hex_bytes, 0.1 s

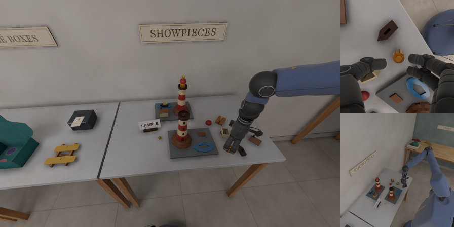R 320 596 388, 0 100 -1, -60 0 -80, 43, tips 0 -34 158, 15 31 160, -15 32 160. Base. Camera 650, 0 69 72, 100 0 0

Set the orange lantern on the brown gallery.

800800826800800800B82800800800800800800800800800800800800
